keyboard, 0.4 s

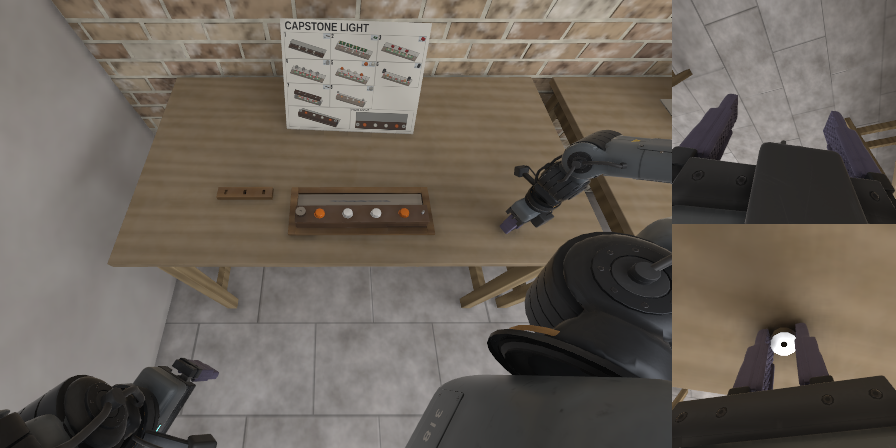R 480 708 357, 1 100 0, 91 -1 42, 26. L -216 486 -47, 0 100 0, 45 0 89, 94. Base. Head -52 63. Camera 1563, 0 89 45, 100 0 0

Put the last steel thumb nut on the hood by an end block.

R> a9 r66 q11 x25
